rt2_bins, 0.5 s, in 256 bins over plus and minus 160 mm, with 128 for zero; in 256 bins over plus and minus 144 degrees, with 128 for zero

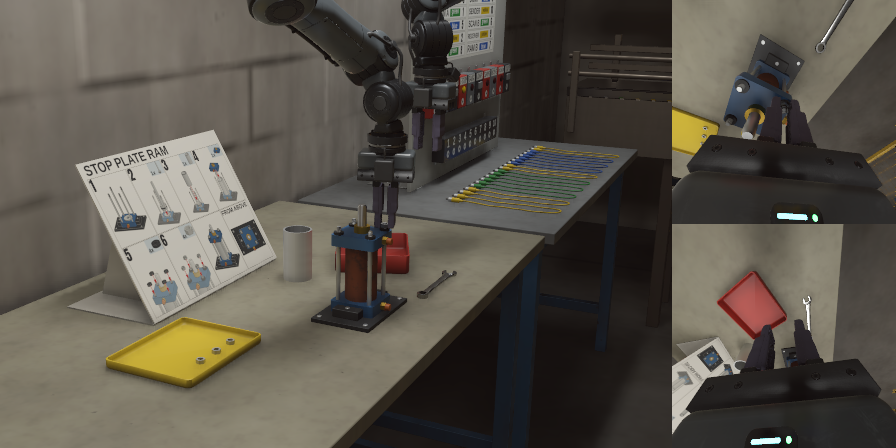R 304 -312 255, 0 0 -100, -100 0 0, 30. L 273 -32 167, 1 0 -100, -96 -30 0, 12. Base. Camera -311 1336 564, 43 -86 -26, -89 -45 1

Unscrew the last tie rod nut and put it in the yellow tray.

0 128 128 128 128 128 128 174 128 128 128 128 128 185 233 128 128 128
